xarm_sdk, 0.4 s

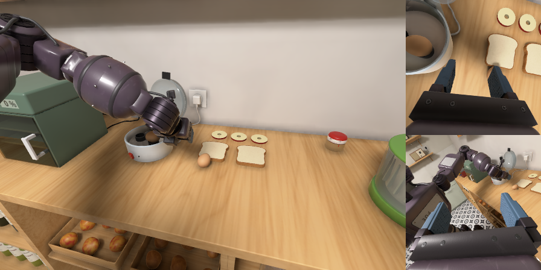R 495 -100 409, -28 96 -7, 94 25 -23, 94. L 542 481 118, 45 52 -72, 74 -67 -1, 63. Camera 338 -24 430, 43 75 -50, 86 -51 -2
right.set_servo_cartesian([494.7, -100.2, 408.6, -107.2, -76.4, 32.9])
right.set_gripper_position(850)
left.set_servo_cartesian([542.3, 480.9, 117.9, -179.0, -43.5, 47.5])
left.set_gripper_position(568)

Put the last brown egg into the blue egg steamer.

right.set_servo_cartesian([494.8, -100.4, 408.6, -107.1, -76.4, 32.8])
left.set_servo_cartesian([573.9, 419.1, 95.9, -179.4, -43.6, 35.2])
